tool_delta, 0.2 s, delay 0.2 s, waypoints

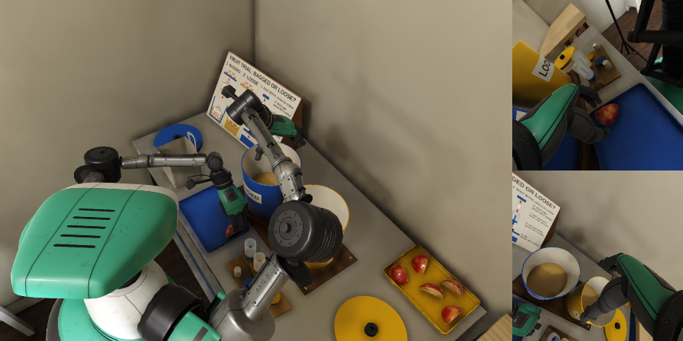R 52 723 708, 1 100 -1, 82 0 57, 96, tips 15 -12 123, 21 106 124, 4 106 125, -13 107 122, -28 104 102. L -86 1062 695, -1 100 -1, -57 0 82, 50, tips 15 -14 125, 24 -79 126, 7 -79 126, -10 -40 66, -21 -39 60. Base. Camera 1898, 0 76 65, 100 0 0

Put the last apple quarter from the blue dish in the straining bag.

R500500500500500500500t500500500i500500500m500500500r500500500l500500500 L501506525500499500500t500500500i500500500m500500500r500500500l500500500 B500500501
